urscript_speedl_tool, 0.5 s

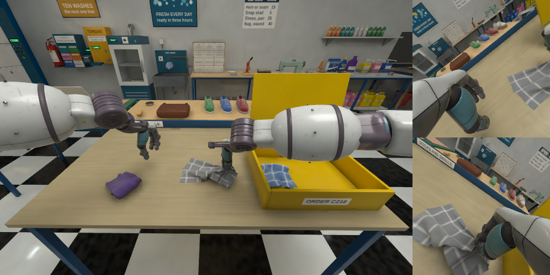R 92 462 526, 0 100 1, -1 -1 100, 0, tips 21 47 154, 34 61 155, 7 61 155. L -233 385 526, 0 100 0, -17 0 -99, 45, tips 21 -25 153, 34 -90 155, 9 -90 154. Base. Head 0 32. Camera 522, 0 52 85, 100 0 0

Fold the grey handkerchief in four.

speedl(in_tool([0.000, 0.000, 0.000, 0.00, 0.00, 0.00]), a=5) # right
rq_move(255) # right
set_thumb([0.000, 0.000, 0.000]) # right
set_index([0.000, 0.000, 0.000]) # right
set_middle([0.000, 0.000, 0.000]) # right
speedl(in_tool([0.185, -0.011, 0.049, 0.00, 0.00, 0.00]), a=5) # left
rq_move(160) # left
set_thumb([0.000, 0.000, 0.000]) # left
set_index([0.000, 0.000, 0.000]) # left
set_middle([0.000, 0.000, 0.000]) # left
set_base([0.000, 0.000, 0.000])
set_head([0.00, 0.00])
